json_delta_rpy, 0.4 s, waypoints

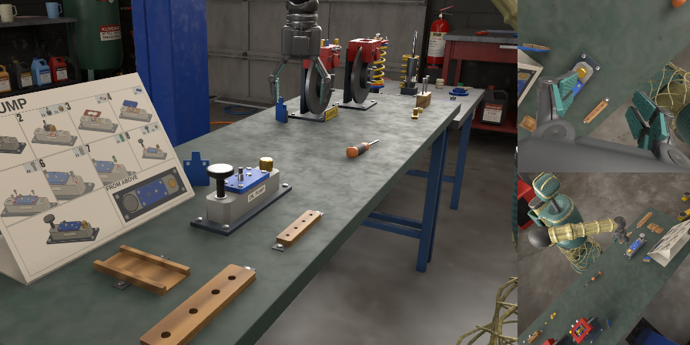R 647 71 221, 0 2 -100, -96 -27 -1, 90. Camera 326 1094 453, 35 -87 -36, -93 -38 0

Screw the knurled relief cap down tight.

{"done": true}
